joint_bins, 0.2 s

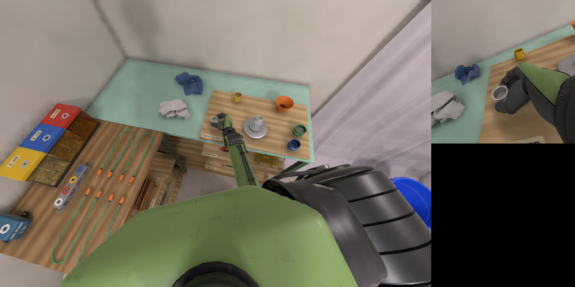R joints -1 -2 89 -25 65, 568 -115 48, 59 57 -57, 69 -72 0, 35, tips 15 22 124, 24 72 125, 6 73 125, -10 41 61. Torso joints 805. Base. Camera 110 -14 719, 43 -10 -90, -22 -98 0

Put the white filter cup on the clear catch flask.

128 128 128 128 128 54 128 128 128 128 128 128 128 128 128 128 128 126 128 128 128 128
